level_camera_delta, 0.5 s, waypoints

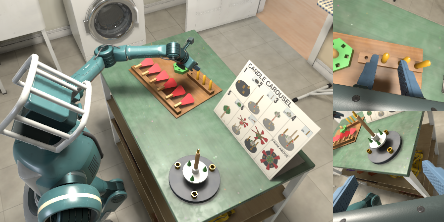R 13 965 296, 37 50 78, 76 31 -57, 110. L 137 1047 1142, 52 77 37, 58 0 -82, 34. Base. Camera 1180, 0 77 64, 100 0 0

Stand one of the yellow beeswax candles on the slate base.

R500500500 L523567520501499500500
